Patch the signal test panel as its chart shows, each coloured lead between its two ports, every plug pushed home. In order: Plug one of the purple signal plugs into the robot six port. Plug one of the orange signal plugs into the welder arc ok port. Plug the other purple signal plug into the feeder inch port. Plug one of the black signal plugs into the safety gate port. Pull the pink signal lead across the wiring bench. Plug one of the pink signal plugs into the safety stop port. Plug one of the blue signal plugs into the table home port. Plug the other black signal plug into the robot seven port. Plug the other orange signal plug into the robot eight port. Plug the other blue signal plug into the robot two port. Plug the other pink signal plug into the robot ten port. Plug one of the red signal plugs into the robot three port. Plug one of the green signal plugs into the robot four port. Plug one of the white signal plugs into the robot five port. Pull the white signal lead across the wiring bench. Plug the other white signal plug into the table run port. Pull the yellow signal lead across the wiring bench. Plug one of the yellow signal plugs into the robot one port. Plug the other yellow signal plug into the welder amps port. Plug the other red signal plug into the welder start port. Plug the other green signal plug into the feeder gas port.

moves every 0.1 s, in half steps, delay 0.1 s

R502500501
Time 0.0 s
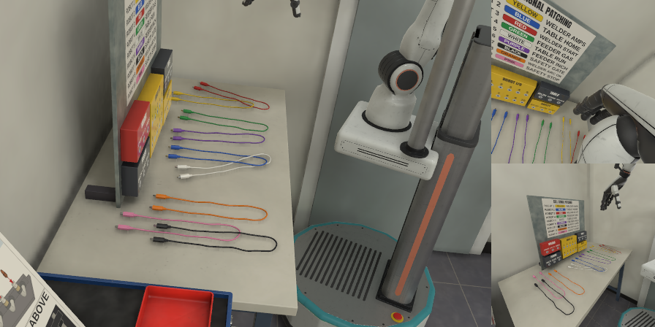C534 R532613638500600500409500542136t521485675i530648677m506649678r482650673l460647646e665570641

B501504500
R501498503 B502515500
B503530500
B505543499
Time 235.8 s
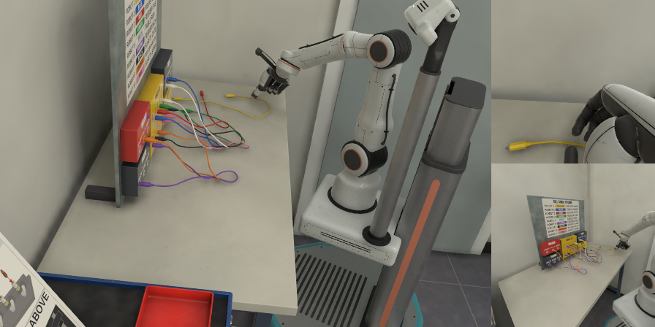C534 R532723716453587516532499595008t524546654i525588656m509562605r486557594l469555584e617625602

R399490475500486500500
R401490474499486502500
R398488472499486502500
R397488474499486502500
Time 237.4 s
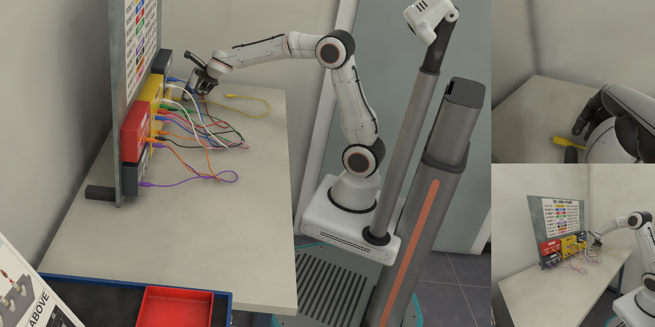C534 R464726700451587503505500600008t524546654i525588656m509562605r486557594l469555584e583635619

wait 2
R502500501
R498502504
R494504504499498502500
R494504504
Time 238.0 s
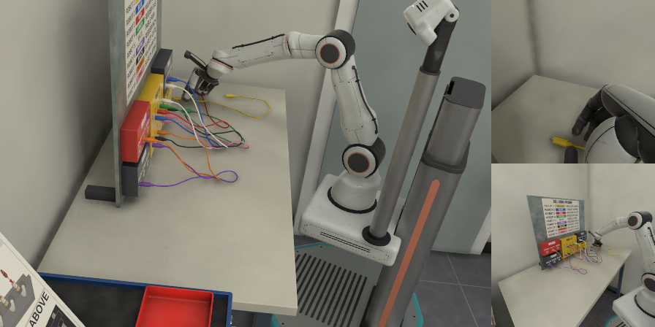C534 R464727701451587503505500600008t524546654i525588656m509562605r486557594l469555584e583635619

R494504504500498500500
R494504504500498500500
R495504502
R495504502499498502500
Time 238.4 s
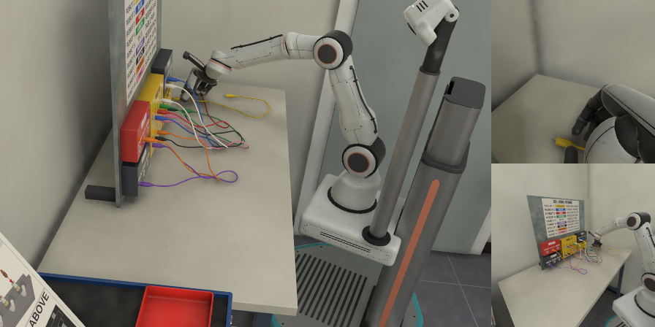C534 R462728701450587501503500600008t524546654i525588656m509562605r486557594l469555584e581636621

R495504502
R496506503502498501500
R497506501
R497508501
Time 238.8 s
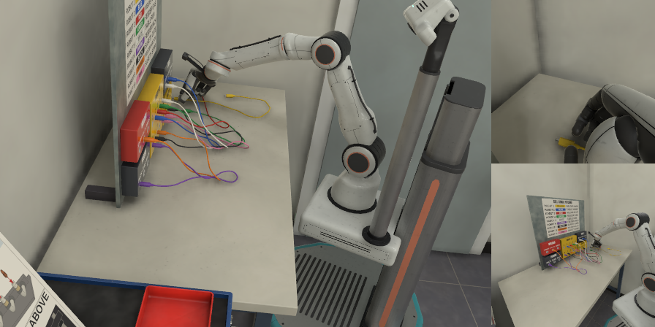C534 R461729702450586501502500600008t524546654i525588656m509562605r486557594l469555584e580637621

R497508501
R500508500
R500504500
R500504500
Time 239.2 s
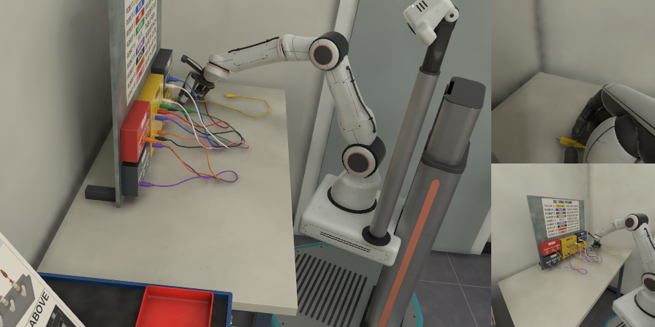C534 R460732702450586501502500600008t524546654i525588656m509562605r486557594l469555584e579638622

R501504498
R501504498
R503504499
R502506501
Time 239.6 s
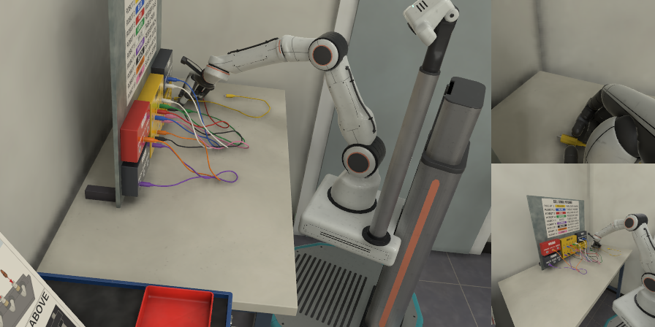C534 R460733702450586501502500600008t524546654i525588656m509562605r486557594l469555584e578638622

R502498501
Rt500500501
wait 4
Rt499502500i500498500
R501500498t500505500i501495500
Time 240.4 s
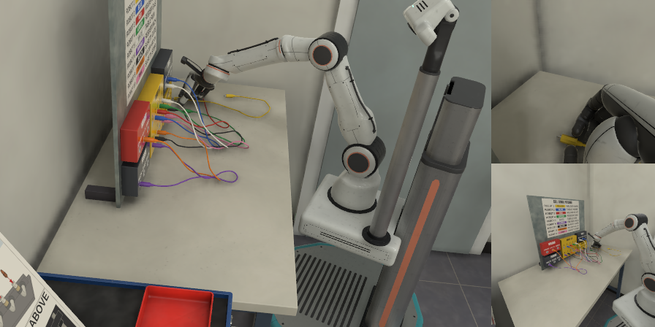C534 R460733702450586501502500600008t525546655i525588656m509562605r486557594l469555584e578638622

R501502498
R502504501i501495500
Rt499502500i500495500
Ri500499500
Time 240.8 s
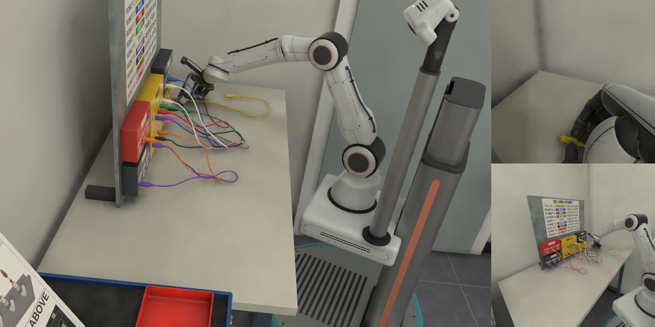C534 R460733702450586501502500600000t525551654i526582657m509562605r486557594l469555584e578638622

Rt499502498i500496498m500500499r500500499l501500499
R503500499t500508496i501491495m500500495r500500496l501501496
R507486499t501512494i502487493
R509466500m500500495r500500496l501501496
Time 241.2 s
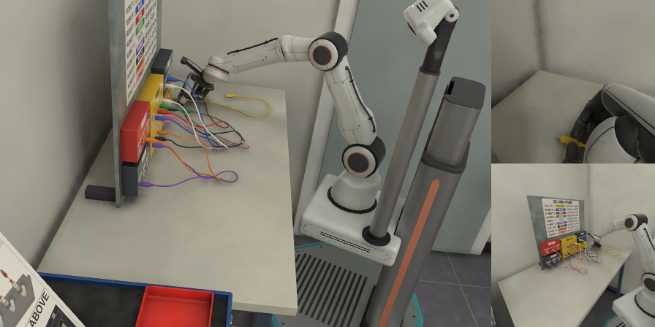C534 R460733702450587501502500600000t525552653i526580656m509562601r486557591l470556582e578638622

R513442500t501512495i502489495m500500496r500500496l501501497
R518426500503500499500t501508497i501493497m500500496r500500496l501501497
R522412500504500500500t501505498i501495498m500500496r500501496l500501497
R525402499505502498500t501507497i501494497m500500496r499501496l500501497
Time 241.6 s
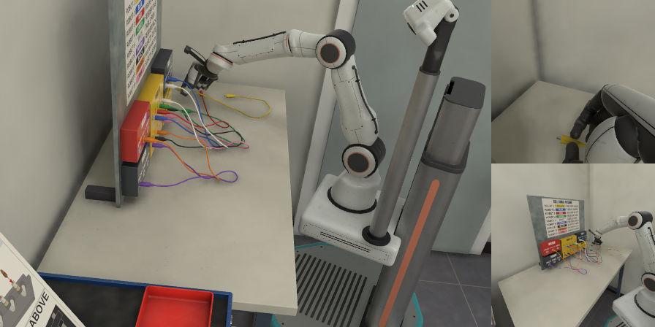C534 R463720702450586502502498600000t525552654i526580656m509562596r486557586l470557577e583635620

R526396497507502499500t501508496i501492496m500500496r499501496l500501497
R523398489507502499500t501510496i502491495m500500496r499501496l500501497
R521404470507502499500t501511495i502489494m500501497
R518414449508500497500t501513494i502488493m500502498r500502498l500501498
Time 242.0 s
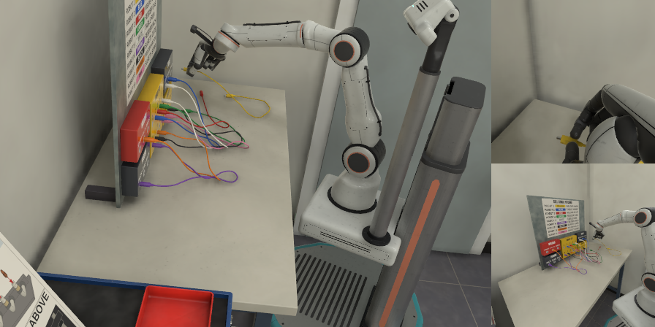C534 R468698701450586508504493600000t525552654i526580656m509562591r486559581l469559573e592631615

R515432425508500497500t502513494
R509452409508502497500t502514494i503487494r500502499
R504472397507502499500
R501484394505502498500
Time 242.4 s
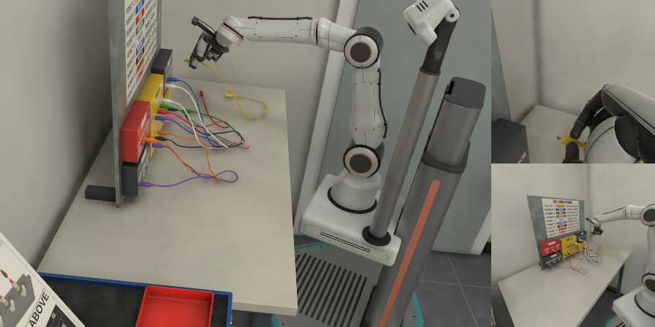C534 R471685684451586514505486599000t525552654i527580656m509564589r486561580l469560572e600627607

R498494394505500498500
R498498394505500498500
R499500393505500498500
R496500394504500497500
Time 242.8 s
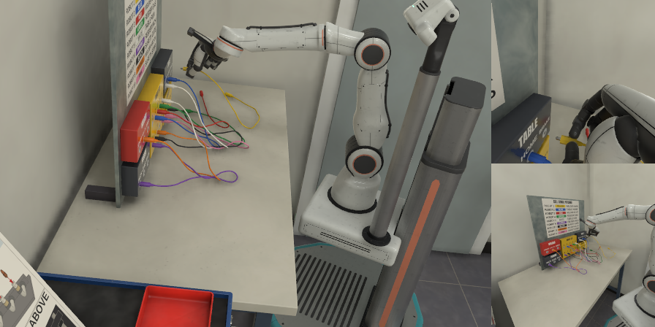C534 R470683661452585520506481598000t525552654i528579657m509564589r486561580l469560572e605626602

R496502394504500497500
R496502394503500499500
R498502394503500499500
R498500394505500498500
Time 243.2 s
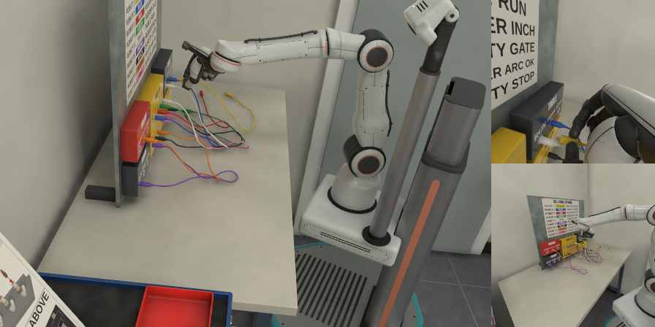C534 R470683638452585523507477597000t525552654i528579657m509564589r486561580l469560572e605626599

R496500394505500498500
R495502395505500498500
R496504394505500498500
R498508394504500500500
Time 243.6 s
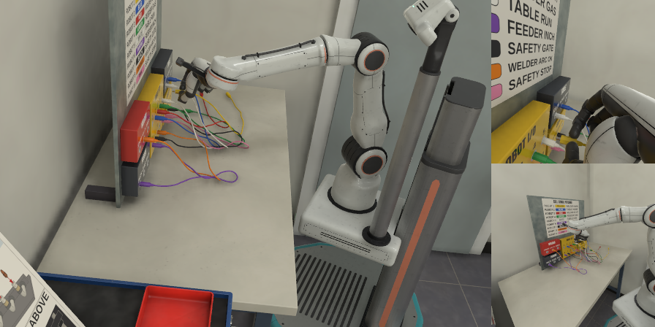C534 R469683615453584528508472596000t525552654i528579657m509564589r486561580l469560572e600627594

R501512394504500500500t503514493i501487493
R500518400505500498500
R494534417505502498500
R485548439505502498500
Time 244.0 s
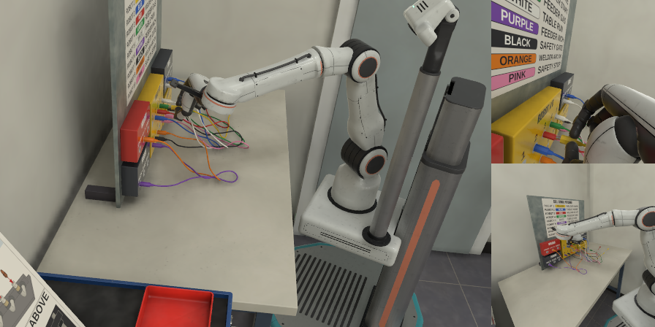C534 R468686593454583533509467594000t525552654i528579657m509564589r486561580l469560572e592630587

R479548465
R479538488
R488520501
hold
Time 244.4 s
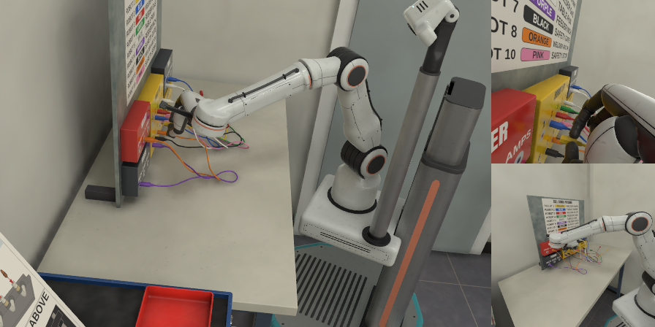C534 R464696586455582535509465593000t525552654i528579657m509564589r486561580l469560572e584634580

R502498501
Rt502510495i500491495m500500499
R500498500t502506497i499495497r499501499
R493500501499498502500
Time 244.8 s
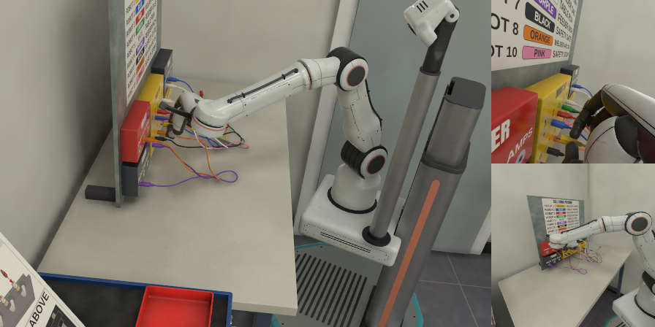C534 R464696586455582535509466594000t525552654i526579656m509564589r486561580l469560572e584635580

R486500502
R483500503
R483498503
R484498501
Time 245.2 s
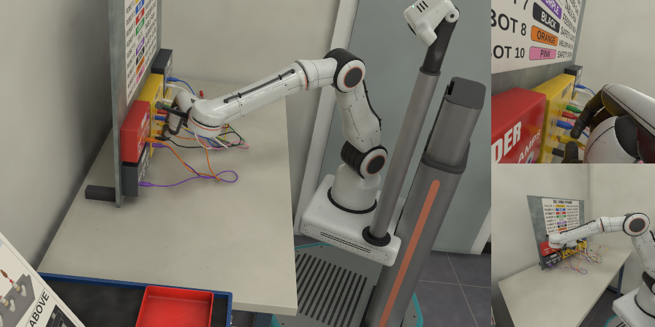C534 R460697586454582534509466594000t526552654i526580657m509564588r485561579l469560572e582635580

R488498501
R490498502
R493498501
Rt501507497i501493497
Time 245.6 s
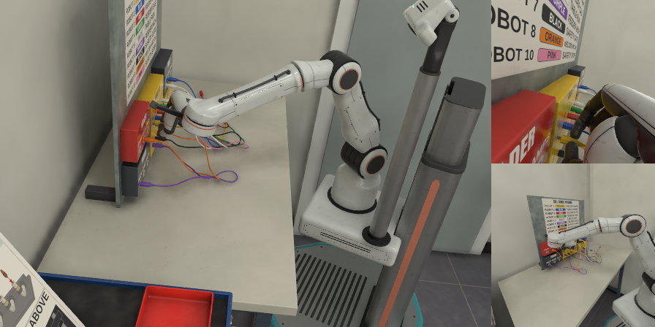C534 R458697587454582534509466594000t526552654i526580657m509564588r485561579l469560572e579637579

R499498502t502508497i502492496m500500501
R499498502t502510496i502490495
Rt502511495i502489494
Rt503515493i503485492
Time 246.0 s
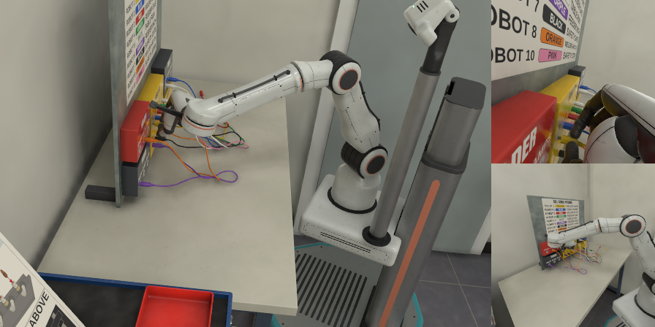C534 R457696587454582534509466594000t525552654i526580656m509564589r485561579l469560572e579637579

Rt503521489i504480488r500500501l500499501
R499498502t504522488i504479487
R497498501i503478487r500500499l501500500
R496498500t504523488r500500499
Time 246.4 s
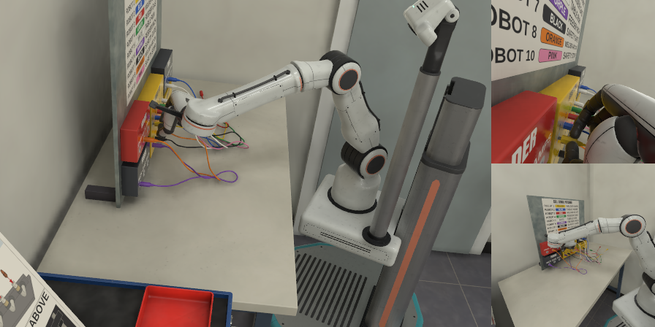C534 R457696587454582534509466594000t525553654i526580656m509564589r485561580l468559573e579637579

R493498501
R491498500
R490498502
R488500501
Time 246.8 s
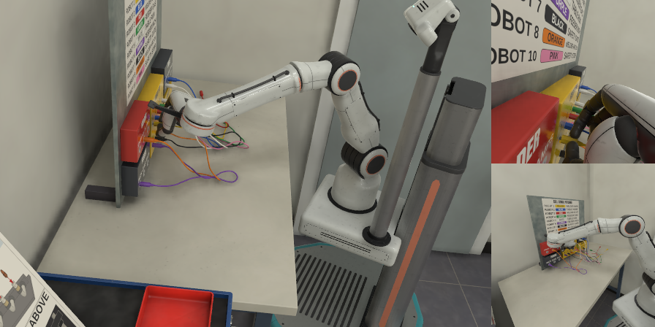C534 R457696586454582534509466594000t525553654i526580657m509564589r486561579l469559572e578638579

R487500500
R484500501
R485500499
R484498501t503521488i504477486
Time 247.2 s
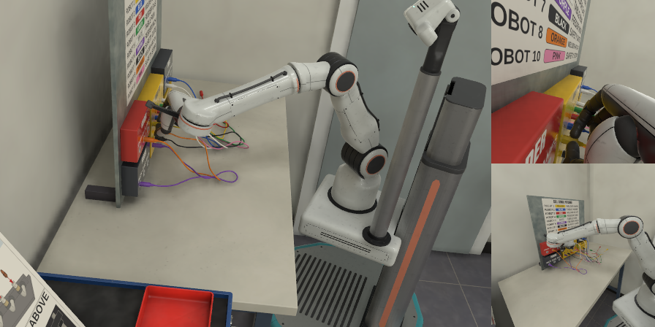C534 R455697587454582534509466594000t524554654i526580657m509564589r486561579l469559572e577638578

R484498501
hold
hold
R493498501t504516492i503482490
R497498501t501506498i501493497
